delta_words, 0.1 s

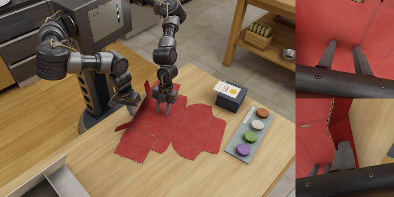R -100 875 741, 16 98 -6, -90 17 40, 0. L 43 921 785, -10 96 -24, 91 0 -41, 35. Base. Camera 938, -2 73 69, 100 3 0

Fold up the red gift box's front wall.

R left 45 up 1 near 16 tipaway 2 tipleft 2 open 1 L left 2 down 12 away 1 tipaway 0 open 1 B500500500
